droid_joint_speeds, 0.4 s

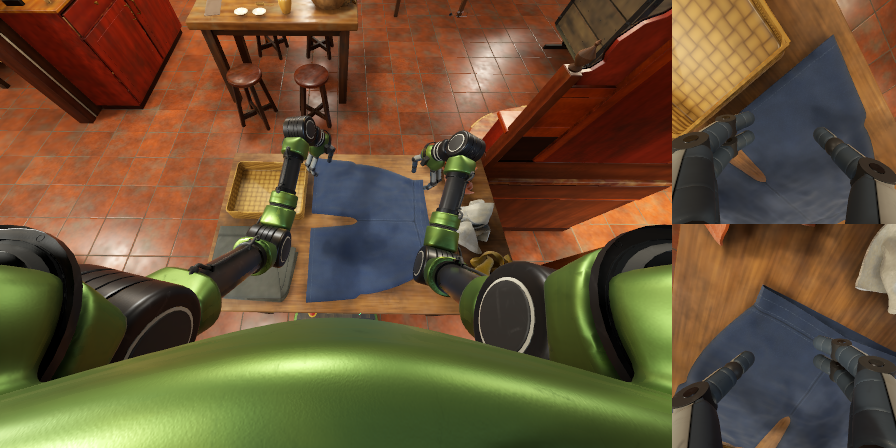R joints 17 18 96 28 -85 137, 603 -326 925, 0 0 -100, -86 -51 0, 64, tips 0 -42 145, 12 40 147, -12 40 147. L joints -12 27 82 21 -74 148, 660 55 925, 0 0 -100, 71 -70 0, 65, tips 0 41 145, 12 -40 147, -12 -40 147. Torso joints 650. Base. Head 0 66. Camera 95 -1 1632, 41 0 -91, 0 -100 0

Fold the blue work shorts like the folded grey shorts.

[0.00, 0.01, 0.04, 0.00, -0.05, 0.03, 0.48, 0.000, 0.000, 0.000, 0.000, 0.000, 0.000, 0.000, 0.000, 0.000, 0.00, 0.01, 0.04, 0.00, -0.05, 0.02, 0.48, 0.000, 0.000, 0.000, 0.000, 0.000, 0.000, 0.000, 0.000, 0.000, -0.045, 0.000, 0.000, 0.000, 0.00, 0.00]
